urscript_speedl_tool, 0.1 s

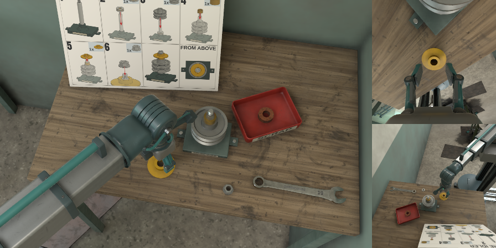R -62 953 351, 0 100 0, 65 0 -76, 54. Base. Camera 1008, 0 91 42, 100 0 0

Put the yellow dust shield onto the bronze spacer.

speedl(in_tool([0.001, -0.001, 0.070, 0.00, 0.00, 0.00]), a=5)
rq_move(112)
set_base([0.000, 0.000, 0.00])
